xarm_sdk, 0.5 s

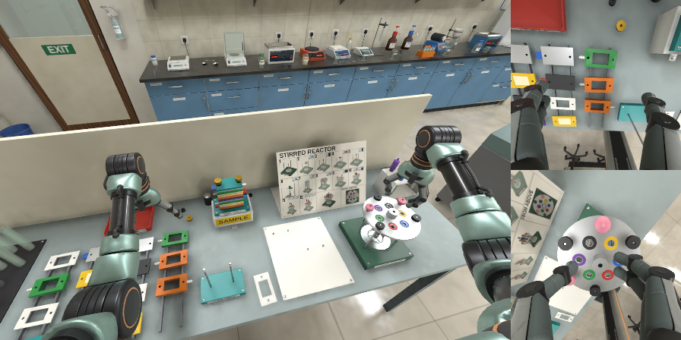R 483 -597 247, -2 -3 -100, -82 -57 3, 50, tips 0 -34 146, 12 33 147, -12 33 147. L 603 217 202, 0 0 -100, 0 -100 0, 126, tips 0 75 145, 12 -74 147, -12 -74 147. Base. Head -12 42. Camera 136 -20 795, 72 -16 -67, -21 -98 0
right.set_servo_cartesian([483.3, -597.3, 247.0, 178.1, -0.6, -55.0])
right.set_gripper_position(338)
right.move_thumb(0.0, -34.2, 145.9)
right.move_index(11.5, 33.0, 146.9)
right.move_middle(-11.5, 33.0, 146.9)
left.set_servo_cartesian([602.8, 217.1, 202.4, 179.9, -0.2, 0.0])
left.set_gripper_position(850)
left.move_thumb(0.0, 75.1, 145.4)
left.move_index(11.5, -74.1, 146.5)
left.move_middle(-11.5, -74.1, 146.5)
base.move(0.0, 0.0, 0.0)
head.move(-12.4, 42.2)

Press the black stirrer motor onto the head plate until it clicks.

right.set_servo_cartesian([454.6, -525.7, 256.2, 179.5, 0.1, -55.0])
right.set_gripper_position(340)
right.move_thumb(0.0, -34.5, 145.9)
right.move_index(11.5, 33.2, 147.1)
right.move_middle(-11.5, 33.2, 146.8)
left.set_servo_cartesian([603.1, 217.1, 202.3, 179.9, -0.2, 0.0])
base.move(0.0, 0.1, 0.0)
